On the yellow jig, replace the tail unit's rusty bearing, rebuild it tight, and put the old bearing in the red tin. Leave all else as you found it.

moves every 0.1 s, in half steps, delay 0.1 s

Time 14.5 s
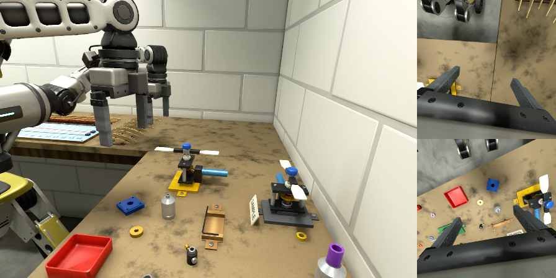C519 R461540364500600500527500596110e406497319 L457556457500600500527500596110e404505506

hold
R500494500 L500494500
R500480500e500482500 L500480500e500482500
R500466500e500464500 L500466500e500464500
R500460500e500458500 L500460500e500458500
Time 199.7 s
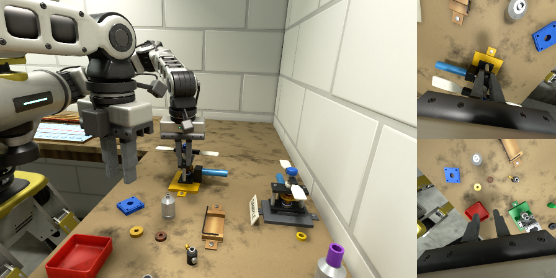C519 R467550339500600500589500455029e421494283 L487571399501600510400502491012e455502457

L500500500500498500500
hold
L500500500500500500488
hold
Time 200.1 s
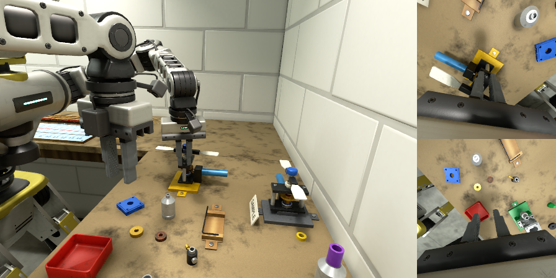C519 R467550339500600500589500455029e421494283 L487571399501600510402503481012e455501457

hold
hold
L500500500500508500500
L500500500500550506500e501504502
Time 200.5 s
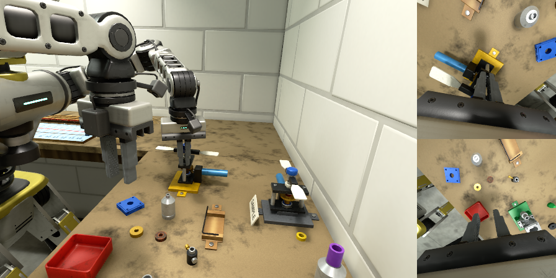C519 R467550339500600500589500455029e421494283 L487571399501600510402503480005e455501457

L500500500501594510500
L500500500502612512500
L500500500502616512500e505516506
L500500500500618513500
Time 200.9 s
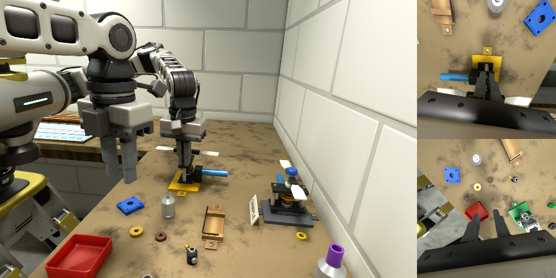C519 R467550339500600500589500455029e421494283 L487571399501600510408497539005e456504458

L498500501500618513500e504514505
L498500501502616512500
L498500501502616512500
L498500501503616513500e503510500
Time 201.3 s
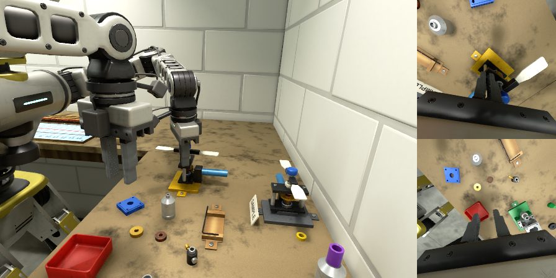C519 R467551339500600500589500455029e421494283 L487571399502600509473492596005e457507459

L498500501502618512500
L498500501503618510500
L497500503503616510500e503510500
L498500504503616510500
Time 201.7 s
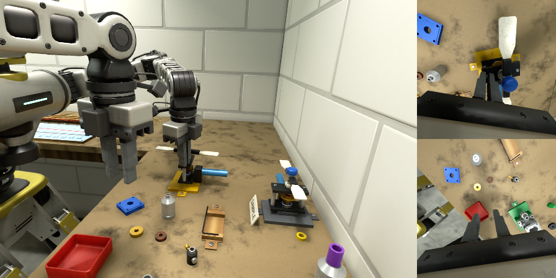C519 R467550339500600500589500455029e421494283 L487571399502600509559492580005e457510460

L498500504503618513500
L500500503503618513500e502506499
L500500503503616510500
L500500503503616510500
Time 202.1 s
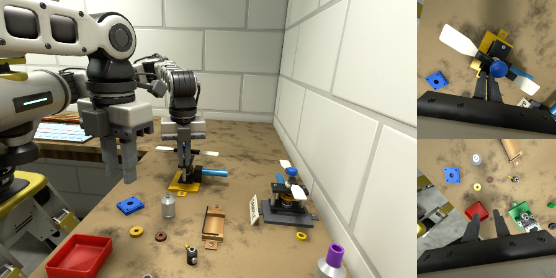C519 R467550339500600500589500455029e421494283 L487571399501600509600499504005e458512460

L500500503502616512500e501508502
L500500503502616512500
L500500503502618512500
L500500503502618512500e501506502
